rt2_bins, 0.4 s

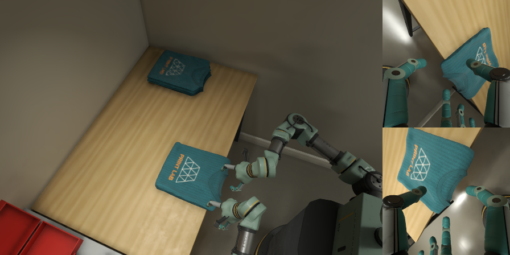R 563 -109 139, 50 -4 -87, -87 3 -50, 88, tips 0 -52 147, 45 26 147, -45 26 147. L 564 67 140, 50 -4 -87, 87 -3 50, 88, tips 0 52 146, 45 -26 147, -45 -26 147. Base. Camera 517 396 1297, 23 -49 -84, -92 -39 -3

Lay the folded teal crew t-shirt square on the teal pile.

0 121 118 120 125 105 123 97 128 128 128 128 128 128 128 128 128 121 119 120 126 105 123 97 128 128 128 128 128 128 128 128 128 128 128 128
